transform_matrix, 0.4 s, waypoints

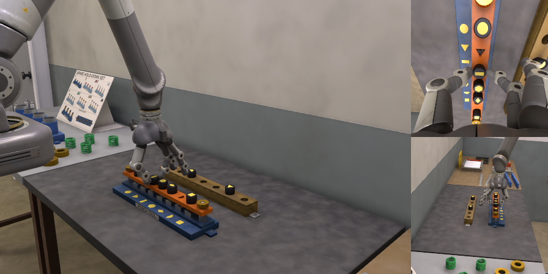R 465 -34 940, 2 0 -100, 100 -3 2, 26, tips 0 -26 175, 30 95 176, 0 23 178, -30 95 176. Camera -182 -915 1382, 67 69 -29, 71 -70 0
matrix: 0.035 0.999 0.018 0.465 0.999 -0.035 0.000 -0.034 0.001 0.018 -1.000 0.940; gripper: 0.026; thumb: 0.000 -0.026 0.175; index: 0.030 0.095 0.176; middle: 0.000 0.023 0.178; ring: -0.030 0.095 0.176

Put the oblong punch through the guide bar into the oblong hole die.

matrix: 0.035 0.999 0.018 0.465 0.999 -0.035 0.000 -0.033 0.001 0.018 -1.000 0.940; gripper: 0.033; thumb: 0.000 -0.030 0.175; middle: 0.000 0.026 0.178
